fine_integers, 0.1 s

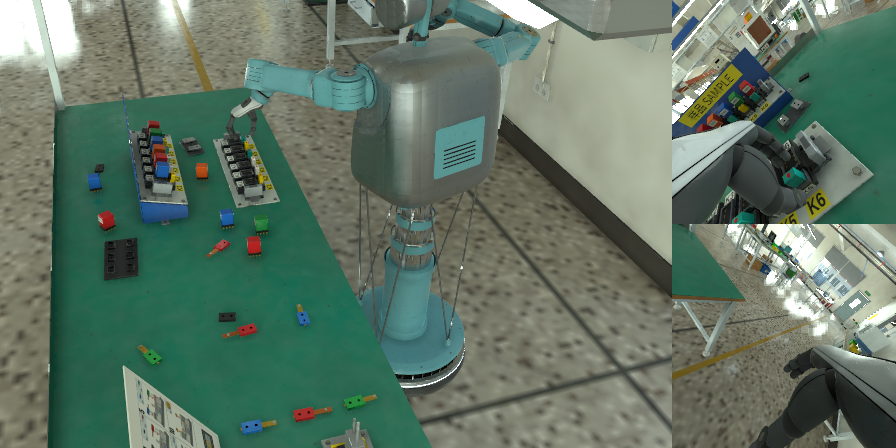R 442 -320 1076, 0 0 -100, 100 0 0, 96, tips 15 -11 123, 21 104 124, 4 105 125. L 584 311 850, -1 1 -100, -22 -97 -1, 44, tips 15 -18 125, 21 -76 125, 4 -76 125. Base. Camera -1322 1196 1993, 67 -45 -59, -54 -84 3
44165,-32022,107586,22222,22207,-22,9600,1531,-1094,12344,2127,10423,12428,403,10524,12521,58446,31061,84960,-31105,3502,156,4350,1476,-1769,12476,2123,-7609,12524,432,-7630,12549,0,0,0

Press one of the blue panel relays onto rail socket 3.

44150,-32022,107602,22220,22205,-18,9600,1474,-1163,12316,2129,10426,12427,410,10584,12512,58408,31283,88460,-30919,4855,148,5976,1476,-669,12475,2123,-8709,12524,432,-8730,12549,0,-1,0
